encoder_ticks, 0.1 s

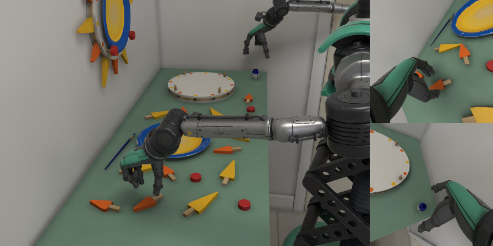R joints 64 86 -49 121 62 -77 60, 488 -378 117, -6 3 -100, 91 -40 -7, 96, tips 16 -12 123, 24 105 125, 7 106 126, -10 40 66, -21 39 60. L joints 90 102 -89 99 103 -44 -21, 454 523 54, 0 1 -100, -98 21 0, 43, tips 15 -18 125, 24 -76 125, 6 -76 125, -10 -40 66, -22 -40 58. Torso joints 191. Base. Camera 18 1131 603, 42 -78 -46, -89 -46 -3
2771,3028,1491,3419,2751,1177,2727,96,16,-12,123,24,105,125,7,106,126,-10,40,66,-21,39,60,3070,3204,1030,3173,3221,1545,1807,43,15,-18,125,24,-76,125,6,-76,125,-10,-40,66,-22,-40,58,191,0,0,2048

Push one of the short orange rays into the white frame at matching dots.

2817,2867,1496,3335,2672,1013,2814,96,16,-13,123,24,106,125,7,106,126,-10,40,65,-21,39,59,3101,3202,1036,3161,3226,1506,1797,43,15,-18,125,24,-76,125,6,-76,125,-10,-40,65,-22,-39,59,189,0,0,2048
